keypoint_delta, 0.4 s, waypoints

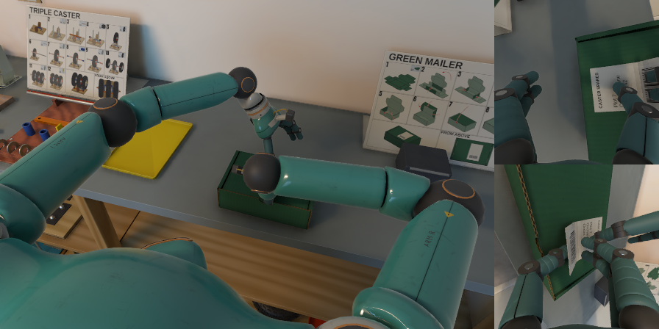R 80 592 568, 18 76 63, 21 -65 73, 14, tips 0 -17 145, 12 15 147, -12 14 147. L 121 586 677, 54 84 -6, -42 20 -88, 111, tips 0 65 145, 12 -64 146, -12 -63 147. Base. Camera 1551, 1 68 73, 100 -2 0

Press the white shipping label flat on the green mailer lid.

R500500499499497503498503497t500502499i500500500m500500500 L499508500508501522495500493t500493501i500500500m500500500 B500500500
